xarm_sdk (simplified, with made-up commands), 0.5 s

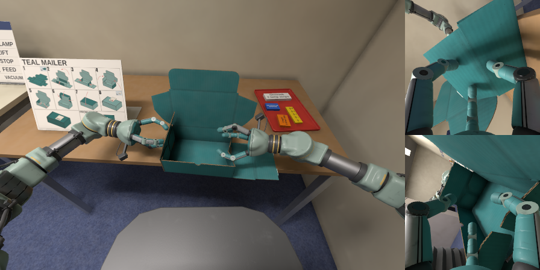R 484 -74 907, 31 93 -19, -5 -18 -98, 68, tips 0 -40 147, 38 22 147, -37 21 147. L 496 140 902, -10 -98 -17, 1 17 -98, 56, tips 0 36 147, 31 -18 147, -32 -18 147. Base. Head -1 47. Camera 101 1 1340, 68 -1 -73, -1 -100 0
right.set_servo_cartesian([483.9, -74.3, 907.4, -101.0, -0.5, -18.5])
right.set_gripper_position(408)
right.move_thumb(0.0, -39.6, 146.5)
right.move_index(38.0, 21.5, 146.6)
right.move_middle(-37.3, 21.3, 146.7)
left.set_servo_cartesian([495.6, 139.6, 902.1, -100.0, -0.5, 174.1])
left.set_gripper_position(338)
left.move_thumb(0.0, 35.9, 146.5)
left.move_index(31.4, -17.9, 146.6)
left.move_middle(-31.6, -18.4, 146.8)
base.move(0.0, 0.0, 0.0)
head.move(-0.5, 47.0)

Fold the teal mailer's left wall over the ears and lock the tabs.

right.set_servo_cartesian([483.2, -73.4, 894.9, -100.0, 0.1, -18.4])
right.set_gripper_position(460)
right.move_thumb(0.0, -39.9, 147.3)
right.move_index(42.4, 34.9, 146.1)
right.move_middle(-36.1, 29.2, 146.2)
left.set_servo_cartesian([497.8, 130.0, 880.7, -108.9, -0.3, 173.6])
left.move_thumb(0.0, 36.4, 146.5)
left.move_index(31.0, -18.0, 146.7)
left.move_middle(-32.0, -18.3, 146.3)
base.move(0.1, -0.1, 0.0)
